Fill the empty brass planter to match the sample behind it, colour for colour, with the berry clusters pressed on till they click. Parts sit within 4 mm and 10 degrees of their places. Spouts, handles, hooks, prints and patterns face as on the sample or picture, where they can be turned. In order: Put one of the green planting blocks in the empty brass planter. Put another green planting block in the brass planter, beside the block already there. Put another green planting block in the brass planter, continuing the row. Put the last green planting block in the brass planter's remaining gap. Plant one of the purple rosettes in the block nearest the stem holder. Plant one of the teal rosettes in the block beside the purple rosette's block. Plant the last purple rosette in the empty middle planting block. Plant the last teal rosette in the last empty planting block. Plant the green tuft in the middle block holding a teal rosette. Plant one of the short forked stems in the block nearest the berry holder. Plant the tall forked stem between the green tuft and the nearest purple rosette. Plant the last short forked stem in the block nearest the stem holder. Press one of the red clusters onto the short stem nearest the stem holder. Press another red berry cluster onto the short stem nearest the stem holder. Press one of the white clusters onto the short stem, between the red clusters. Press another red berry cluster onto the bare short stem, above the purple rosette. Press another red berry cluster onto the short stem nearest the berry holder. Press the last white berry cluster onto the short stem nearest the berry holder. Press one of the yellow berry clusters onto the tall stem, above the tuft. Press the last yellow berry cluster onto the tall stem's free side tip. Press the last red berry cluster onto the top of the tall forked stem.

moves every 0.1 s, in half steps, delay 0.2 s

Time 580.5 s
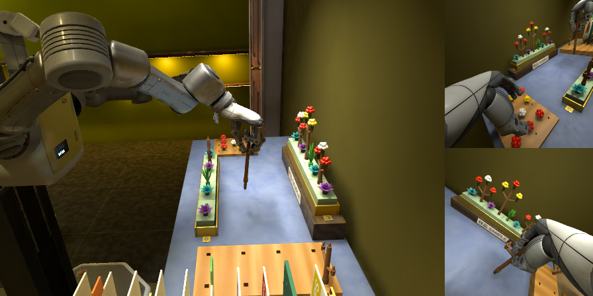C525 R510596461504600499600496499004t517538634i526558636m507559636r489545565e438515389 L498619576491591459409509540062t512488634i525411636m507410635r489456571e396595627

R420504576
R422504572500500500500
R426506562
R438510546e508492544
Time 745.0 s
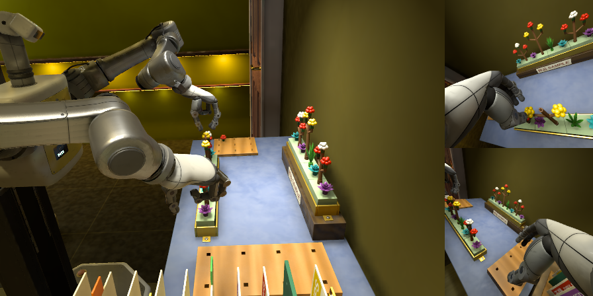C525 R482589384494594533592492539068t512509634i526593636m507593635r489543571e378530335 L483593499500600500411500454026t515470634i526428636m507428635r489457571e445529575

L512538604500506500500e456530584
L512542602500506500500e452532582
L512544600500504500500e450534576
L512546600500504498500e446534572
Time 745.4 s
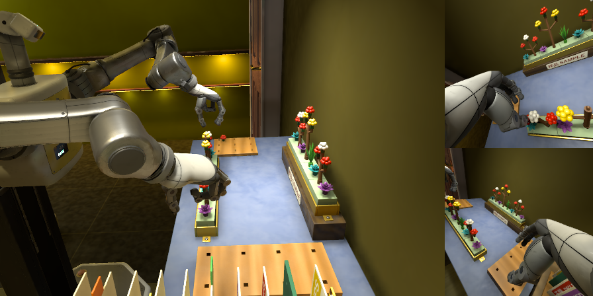C525 R482589385494594533592492539068t512509634i526593636m507593635r489543571e378530335 L486600522500600500409500459036t514475634i526423636m507423635r489457571e433536598

L512548600500506498500e444534566
L512548600500506500500e444532560
L512550600500506500500e444528554
L512550598500506498500
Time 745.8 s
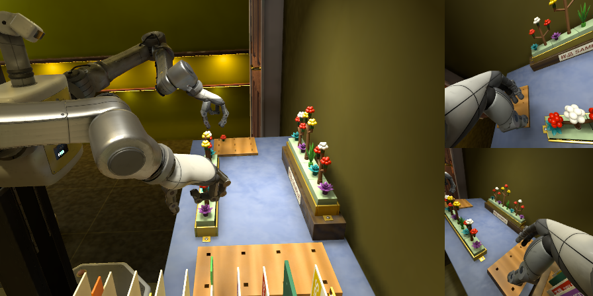C525 R482589385494594533592492539068t512509634i526593636m507593635r489543571e378530335 L489608540500600500408500462036t514475634i526423636m507423635r489457571e424541609

L512550598500506498500
L512550598
L512550598500504500500
L512548592500506500500
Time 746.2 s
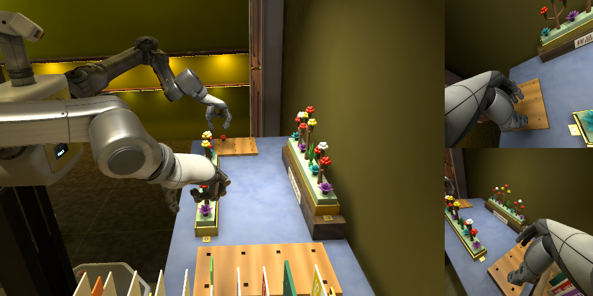C525 R482589385494594533592492539068t512509634i526593636m507593635r489543571e378530335 L492619561500600500406500466036t514475634i526423636m507423635r489457571e412546620

L510540582500506498500e470508516
L506532568
L504520544500502498500
L502512524
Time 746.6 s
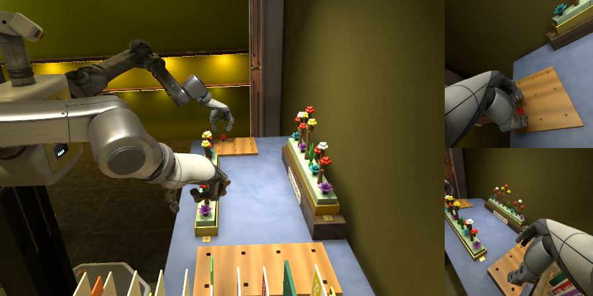C525 R482589385494594533592492539068t512509634i526593636m507593635r489543571e378530335 L495630580499600500405499470036t514475634i526423636m507423635r489457571e403550626

L500506510
hold
R498498500
hold
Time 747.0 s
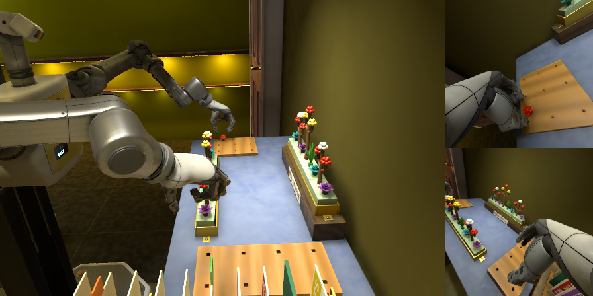C525 R482589385494594533592492539068t512509634i526593636m507593635r489543571e378530335 L495633587500600500404500471036t514475634i526423636m507423635r489457571e401551627

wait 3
L498498498
L498498496
hold
hold
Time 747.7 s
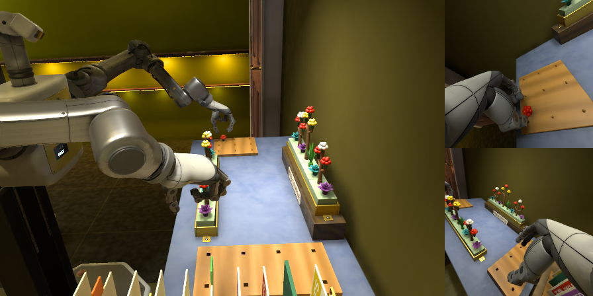C525 R482589385494594533592492539068t512509634i526593636m507593635r489543571e378530336 L495633586500600500404500471036t514475634i526423636m507423635r489457571e401551627

hold
L500508500500502500500
L500518498
L500528498500502500500
L498532500
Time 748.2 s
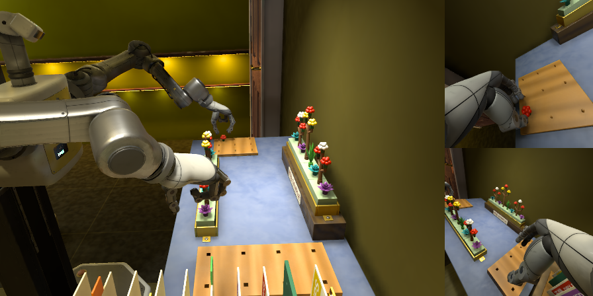C525 R482589385494594533592492539068t512509634i526593636m507593635r489543571e378530336 L496635586500600500404500472036t514475634i526423636m507423635r489457571e402552627

L498526500
L498516500
L498506500
hold
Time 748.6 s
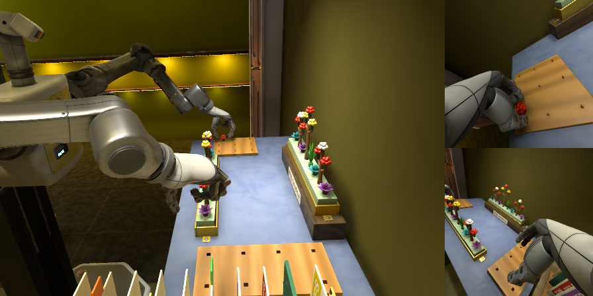C525 R482589385494594533592492539068t512509634i526593636m507593635r489543571e378530336 L496640586500600500404500472036t514475634i526423636m507423635r489457571e403554626

hold
Lt500498500i500503500m500501500
Lt501495500i500506500m500504500
Li500506500m500504500
Lt501496500i499506499m500504500
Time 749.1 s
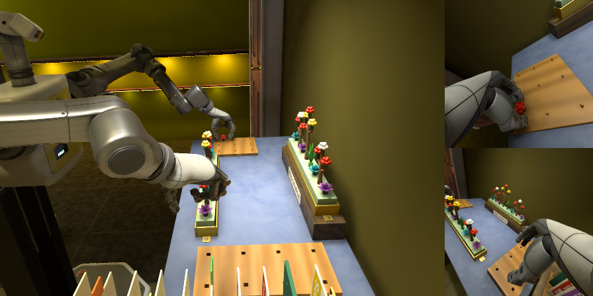C525 R482589385494594533592492539068t512509634i526593636m507593635r489543571e378530335 L496641586500600500404500472034t515474634i526425636m507424635r489457571e403555626

Lt500497500i499506499m500504500
Lt500497500i500505500m500504500
Lt500500501i500499500m500504500
Lt500501500i500498500m500505500
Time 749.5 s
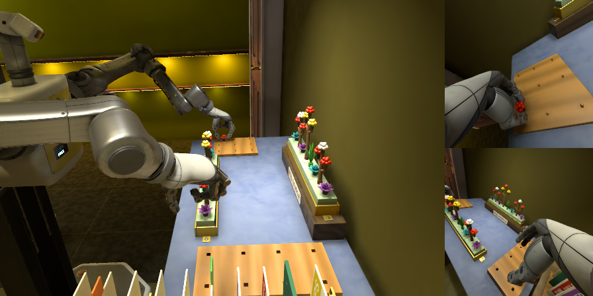C525 R482589385494594533592492539068t512509634i526593636m507593635r489543571e378530335 L496641586500600500404500472023t515469634i525432635m507430635r489457571e403555626

Lt500498500i500502500m499500500
Lt501493498m500500499r500500498
Li500504499r500500497
Lm500502499r500500497
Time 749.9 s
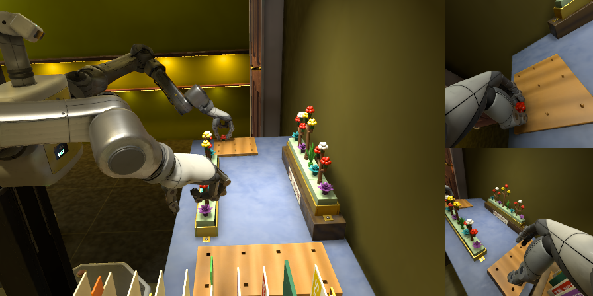C525 R482589385494594533592492539068t512509634i526593636m507593635r489543571e378530336 L496641586500600500404500472023t515471635i526432635m507432636r489457571e403555626

Lt500496499i499504499m500503499r500499497
hold
Lr500499498
hold
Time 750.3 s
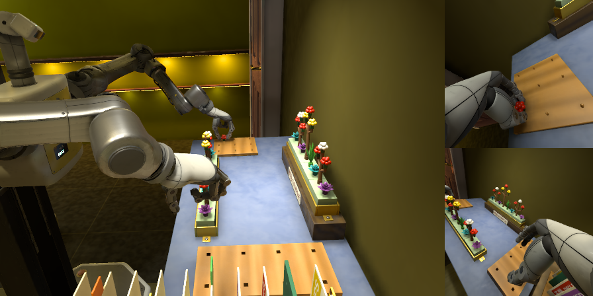C525 R482589385494594533592492539068t512509634i526593636m507593635r489543571e378530336 L496641586500600500404500472020t515468634i526433635m507431635r489456567e403555626

L498494500
L498488498
L498480494
L496474484
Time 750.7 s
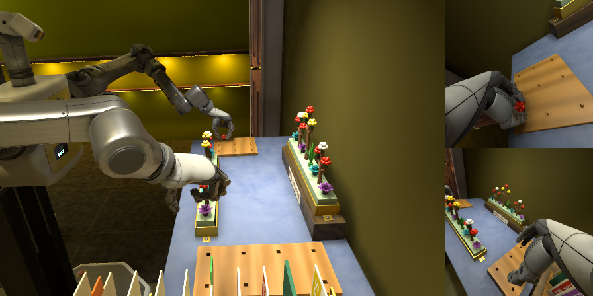C525 R482589385494594533592492539068t512509634i526593636m507593635r489543571e378530336 L496641586500600500404500472020t515469634i526434635m507431635r489455565e403555626

L492464460500498500500
L490456434500496500500e528486484
L488448414500494500500t500495499e538482478
L486444406500494500500t500494499r500500499e546480470
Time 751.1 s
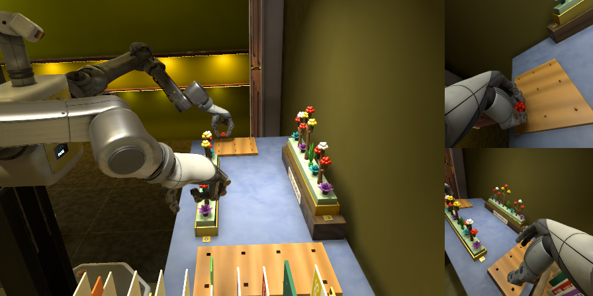C525 R482589385494594533592492539068t512509634i526593636m507593635r489543571e378530335 L495636582500600500404500471020t515469634i526434635m507431635r489455565e404553626

L484440402500494500500t500494499
L484440402500494502500t500494499r500500499
L484440404500492502500t500494499
L486440404502492500500
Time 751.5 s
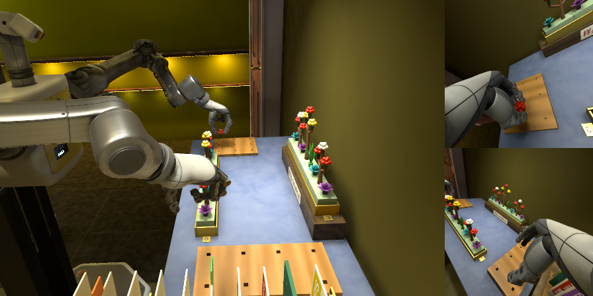C525 R482589385494594533592492539068t512509634i526593636m507593635r489543571e378530336 L492623560501600500406501467020t515469634i526434635m507431635r489455565e415548619

L486438404502494500500e564466438
L486440404500494502500
L484440404500494502500
L484442404500494500500
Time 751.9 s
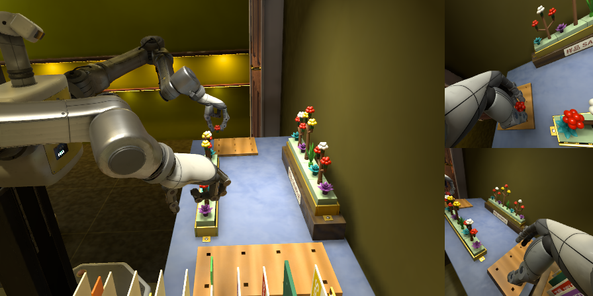C525 R482589385494594533592492539068t512509634i526593636m507593635r489543571e378530336 L490610540500600501408501462020t515468634i526433635m507431635r489455564e427541607

L486442402500494500500
L486444402500494502500e550460410
L484446400500494502500e544456406
L484448402500494500500e538460404
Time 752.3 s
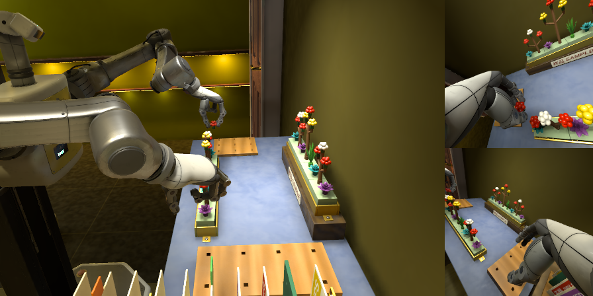C525 R482589385494594533592492539068t512509634i526593636m507593635r489543571e378530335 L487600522500600501409501458020t515468634i526433636m507431635r489455564e436536595

L484456404500494500500
L484464408500494500500t500494499r500500499
L488480422500494500500t500494499
L490494442t500494499
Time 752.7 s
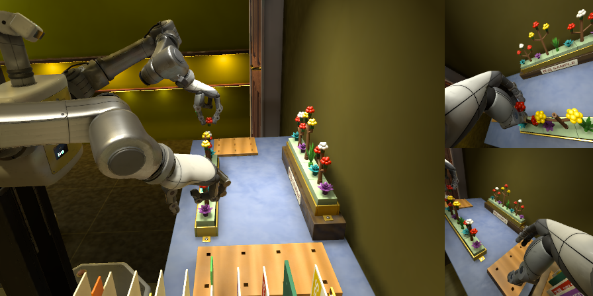C525 R482589384494594533592492539068t512509634i526593636m507593635r489543571e378530335 L484589498499600501412500453020t515468634i526433636m507431635r489455564e445526571

L494504466t500494499
L496510486t500494498
Lt500494498
L498504502t500494499
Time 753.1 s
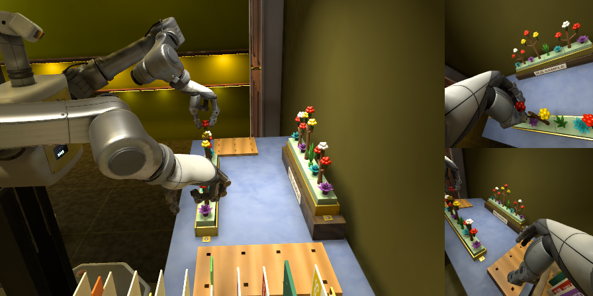C525 R482589384494594533592492539068t512509634i526593636m507593635r489543571e378530336 L483587487499600502413500451020t515468635i526433636m507431635r489455563e448526562

Lt500494499
Lt500494499
Lt500494499
Lt500494499
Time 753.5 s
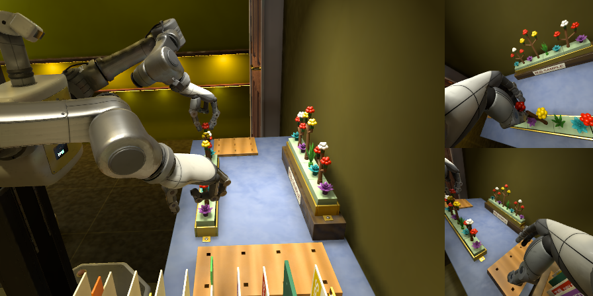C525 R482589385494594533592492539068t512509634i526593636m507593635r489543571e378530335 L483589487499600501413500451020t515468634i526433636m507431635r489455563e448527562

Lt500494498
Lt500494498
L496498504500498500500t499494498
Lt499494499
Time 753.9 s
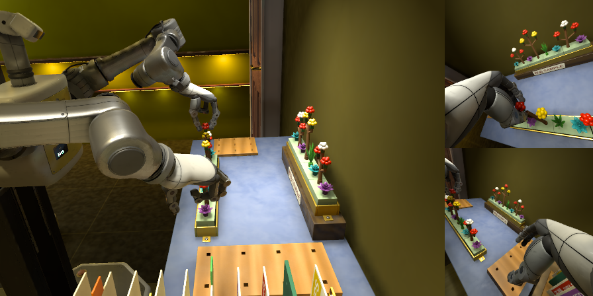C525 R482589384494594533592492539068t512509634i526593636m507593635r489543571e378530335 L483589487499600501413500451020t515468634i526433636m507431635r489455563e448527562

L498498504t499494499
Lt499494499
Lt499494499
Lt499494499
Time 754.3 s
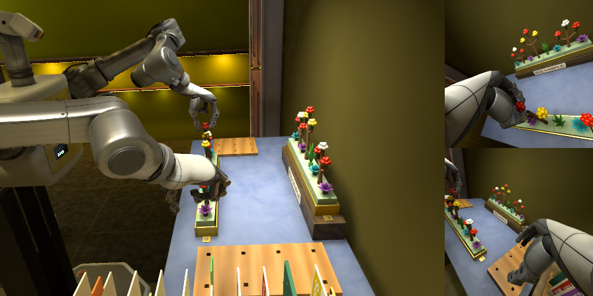C525 R482589384494594533592492539068t512509634i526593636m507593635r489543571e378530335 L483589487499600501413500450020t515468634i526433636m507431635r489455563e448527562

L496500502t499494498m500502500
Lt499494498
L496502500t499494498
L496504498t499495499m500503499
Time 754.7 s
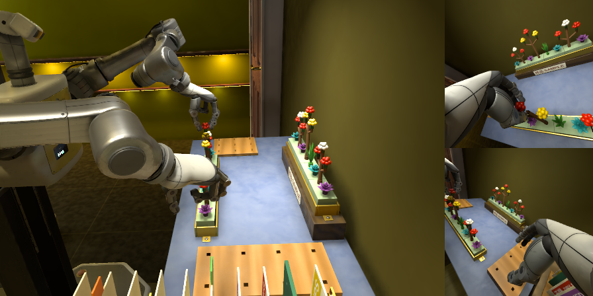C525 R482589384494594533592492539068t512509634i526593636m507593635r489543571e378530335 L482589487499600501413500450020t515468634i526433636m507431635r489455563e448527562

L496506500t499495499
L496508502t499494499
L498508502t499494499
L498508504t499494498
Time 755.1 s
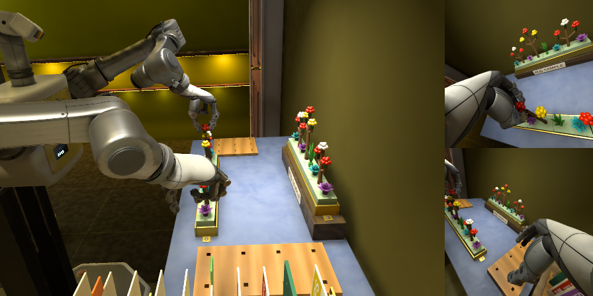C525 R482589384494594533592492539068t512509634i526593636m507593635r489543571e378530335 L482590486499600502413500450020t515469634i526434636m507431635r489455563e449527561

L498506504t499494498
Lt499494498
Lt499494499
Lt499494499
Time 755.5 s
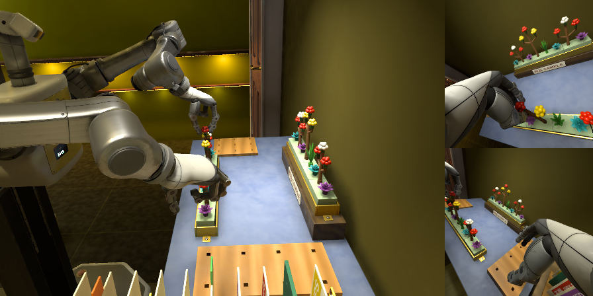C525 R482589384494594533592492539068t512509634i526593636m507593635r489543571e378530335 L482592487499600501413500450020t515469634i526434636m507431635r489455563e449528561

Lt499494499
L496500502t500487497i499507498m499506498r500500501
L496502500498498498500t501477492i498512496m499510496
L496504500t500489497i499506498m500505498r500499500
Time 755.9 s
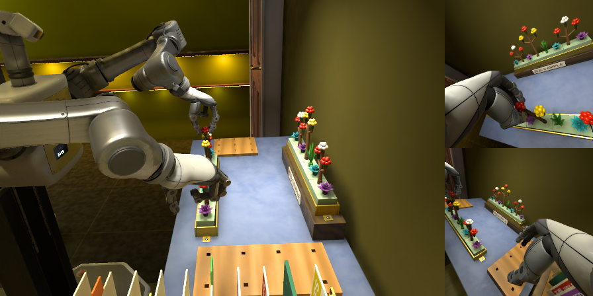C525 R482589384494594533592492539068t512509634i526593636m507593635r489543571e378530335 L482592487499600501413500450020t515469634i526434636m507431635r489455563e449528561

Lt500502500i500499500m501499500r500500499
Li500498500
Lt500502500m500499500
Lt500501500i500499500m500499500
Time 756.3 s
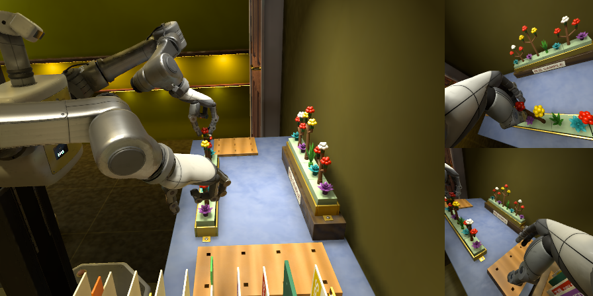C525 R482589384494594533592492539068t512509634i526593636m507593635r489543571e378530335 L482593486500600501414500450021t515469634i526433635m507431635r489455563e449529561

Lt500502500i500498500m500498500
Lt500503500i500497500m500497500
Lt500502500i500497500r500500501
Lt500500501i500497500r500501504
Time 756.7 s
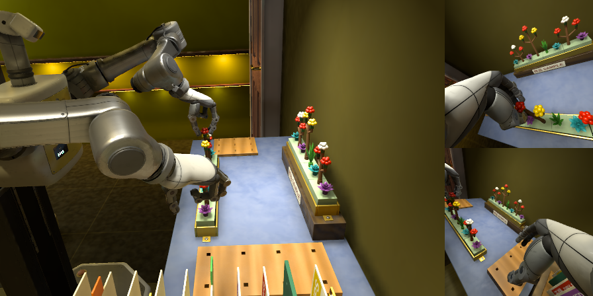C525 R482589384494594533592492539068t512509634i526593636m507593635r489543571e378530335 L482593486500600501414500450025t515471634i526431635m507429635r489455563e449529561

Lt500499500r500501506
L498492502t500498500i499500500m500501500r500501506
L500480504498498498500i500501500r500500504
L500478506t501496500i500503500m500504500
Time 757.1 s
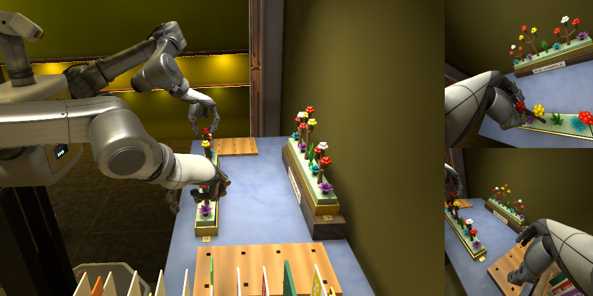C525 R482589384494594533592492539068t512509634i526593636m507593635r489543571e378530335 L482593486500600501414500450028t515471634i526428635m507427635r489456568e449529561

L498488504t500499500i501500500m500501500r500500501
Lt501492498i499504499m499504498r500500499
Lt500499500i500501500m500502500r500500501
Lt500499500m500501500
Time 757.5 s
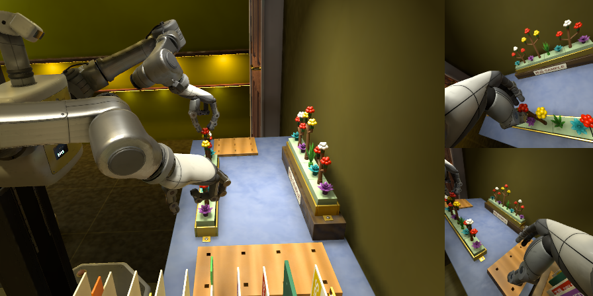C525 R482589385494594533592492539068t512509634i526593636m507593635r489543571e378530335 L482590487501600500414501449023t515469634i526430635m507430635r489456571e449528562

Lt500491498i499504499m500504499r500500499
Lt500501500i500501500m500501500r500501500
Lt500499500i500501500m500501500r500501500
Lt500494498i500503499m500503499r500500497
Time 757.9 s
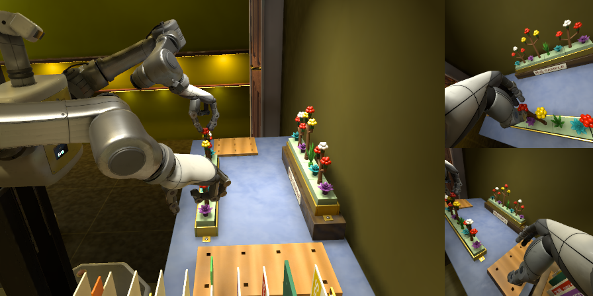C525 R482589384494594533592492539068t512509634i526593636m507593635r489543571e378530335 L482590487501600500414501449012t517462633i525433635m507434634r489456571e449528562

Lt499503501i500499501m500499501r500499500
Lt499500500i500501500m500501500r500499500
Lt500498500i500502500m500502500r500499499
Lt499503501i501500500m500499500r500500501
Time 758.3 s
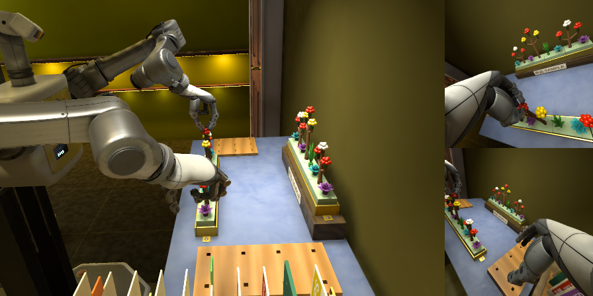C525 R482589384494594533592492539068t512509634i526593636m507593635r489543571e378530335 L482590487501600500414501449010t517461633i525434635m507435634r489457569e449528562

Li500499501m500498501
hold
hold
Lt500502501
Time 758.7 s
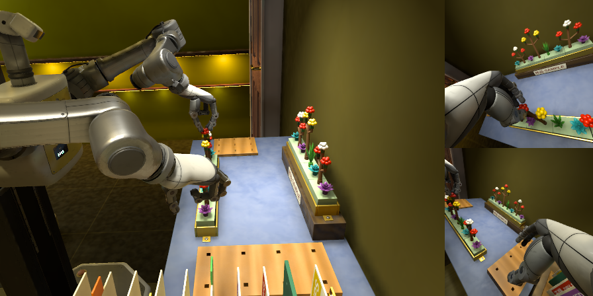C525 R482589384494594533592492539068t512509634i526593636m507593635r489543571e378530335 L482590487501600500414501449015t516465634i526434636m507434635r489456571e449528562

Lt500501500i500504500m500503500
Lt500499500i500507500m500505500
Lt500499500i500507500m500505500
Li500507499m500506500
